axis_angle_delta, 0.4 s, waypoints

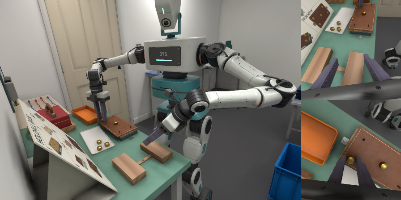R 406 -275 867, 0 1 -100, -25 97 1, 31. L 433 126 902, 12 -70 -71, -99 -17 0, 76. Base. Camera 874 517 1281, -71 -62 -34, -63 77 -7

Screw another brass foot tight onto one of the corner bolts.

right position: 0.0 0.0 -0.1; rotation: -0.01 0.00 1.00 21.5; gripper: 1.6
left position: 0.0 0.0 0.0
base: 0.0 0.0 0.0
